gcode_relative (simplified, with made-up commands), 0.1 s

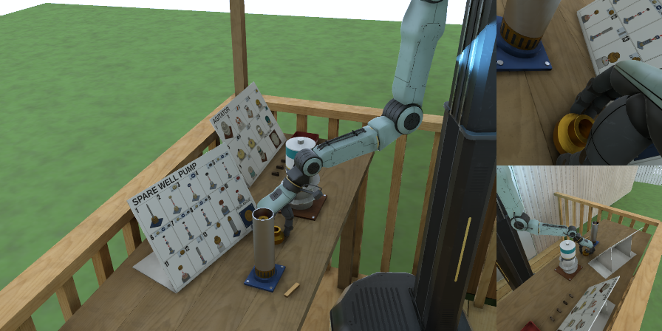R 514 207 23, 0 0 -100, 92 38 0, 55, tips 20 16 149, 31 89 150, 8 91 150, -13 48 79. Base. Camera 474 1443 994, 8 -86 -50, -100 -7 -4

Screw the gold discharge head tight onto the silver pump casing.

G91 G1 X0.0 Y0.0 Z0.0 A0.0 B0.0 C0.0 S36.0
M100 (thumb) 1.5 12.8 -3.5
M100 (index) -0.9 -6.7 -1.9
M100 (middle) -0.5 -5.9 -2.1
M100 (ring) 0.0 0.0 -1.6
